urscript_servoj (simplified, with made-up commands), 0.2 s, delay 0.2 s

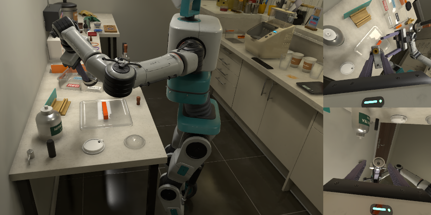R joints 19 14 -27 96 -74 52 105, 464 84 1018, 15 98 10, -99 15 -2, 83. L joints 87 53 -71 94 -66 88 28, 467 173 1071, -6 -51 -86, -26 -82 51, 29. Torso joints 388. Base. Camera 73 1150 1521, 6 -86 -50, -99 -11 7
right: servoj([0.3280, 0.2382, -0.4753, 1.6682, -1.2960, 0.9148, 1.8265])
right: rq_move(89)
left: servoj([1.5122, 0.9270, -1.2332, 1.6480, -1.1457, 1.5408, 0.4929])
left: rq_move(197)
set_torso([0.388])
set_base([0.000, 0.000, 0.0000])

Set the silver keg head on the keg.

right: servoj([0.3090, 0.2769, -0.4446, 1.6930, -1.3025, 0.9338, 1.7076])
right: rq_move(11)
left: servoj([1.5798, 1.0622, -1.2479, 1.8156, -1.1899, 1.6583, 0.3264])
left: rq_move(255)
